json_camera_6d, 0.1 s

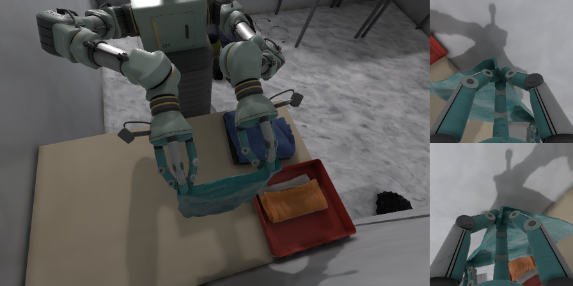R -64 85 425, 24 97 -8, -14 12 98, 0, tips 0 -10 147, 4 5 146, -5 4 148. L 115 44 454, 24 97 -8, 14 -12 -98, 1, tips 0 8 148, 2 -7 146, -7 -6 148. Base. Camera 897, 5 -44 -90
{"right": {"position": [-0.064, 0.085, 0.425], "rotation": [-0.961, 0.226, -0.161, -0.137, 0.116, 0.984], "gripper": 0.000, "thumb": [0.000, -0.010, 0.147], "index": [0.004, 0.005, 0.146], "middle": [-0.005, 0.004, 0.148]}, "left": {"position": [0.115, 0.044, 0.454], "rotation": [0.960, -0.225, 0.165, 0.141, -0.119, -0.983], "gripper": 0.001, "thumb": [0.000, 0.008, 0.148], "index": [0.002, -0.007, 0.146], "middle": [-0.007, -0.006, 0.148]}, "base": [0.000, 0.000, 0.000]}

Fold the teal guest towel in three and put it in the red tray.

{"right": {"position": [-0.065, 0.084, 0.425], "rotation": [-0.961, 0.225, -0.161, -0.137, 0.118, 0.983], "gripper": 0.037, "thumb": [0.000, 0.018, 0.128], "index": [-0.026, -0.015, 0.117], "middle": [0.027, -0.016, 0.116]}, "left": {"position": [0.113, 0.043, 0.454], "rotation": [0.960, -0.224, 0.165, 0.140, -0.121, -0.983], "gripper": 0.039, "thumb": [0.000, -0.022, 0.128], "index": [-0.026, 0.015, 0.118], "middle": [0.027, 0.016, 0.117]}, "base": [0.000, 0.056, 0.000]}
